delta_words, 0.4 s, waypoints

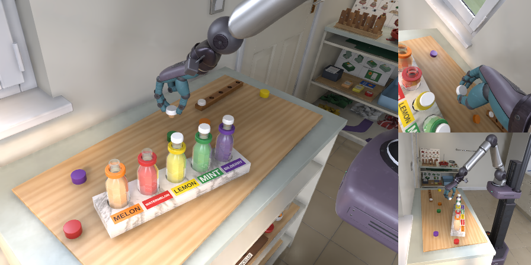R -38 440 683, 0 100 0, -91 0 42, 23, tips 15 27 124, 24 65 126, 6 65 125, -10 42 56, -22 42 51. Base. Camera 1491, 4 60 80, 100 -7 0

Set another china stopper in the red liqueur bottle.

R left 38 up 15 near 106 ccw 7 close 15t502520495i498487496m500491497r500499501l501499500 B500500500
